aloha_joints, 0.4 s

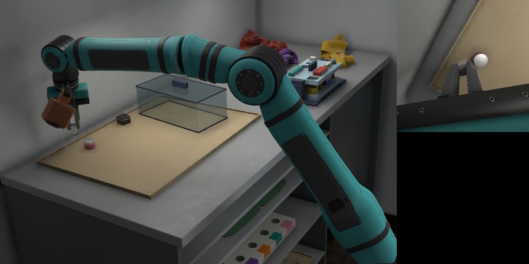R joints -7 28 65 -7 82 -124, 952 77 84, 10 -11 -99, -75 -66 0, 14. Base. Camera -153 1224 735, 47 -78 -41, -87 -49 -6
[-0.117, 0.491, 1.129, -0.127, 1.429, -2.167, 0.13, 0.000, 0.000, 0.000]

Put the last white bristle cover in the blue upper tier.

[0.015, 0.374, 1.201, -0.141, 1.505, -1.943, 0.08, 0.000, 0.000, 0.000]
